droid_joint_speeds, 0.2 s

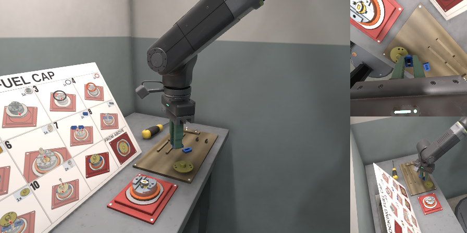R joints -8 45 84 0 51 -47, 584 9 70, 0 0 -100, 83 -56 0, 17. Torso joints 469. Base. Camera 295 455 344, 51 -78 -35, -83 -56 2

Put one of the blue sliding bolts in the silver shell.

[-0.41, -0.02, 0.03, 0.04, -0.04, -0.63, 0.87, 0.000, 0.000, 0.000, 0.00]
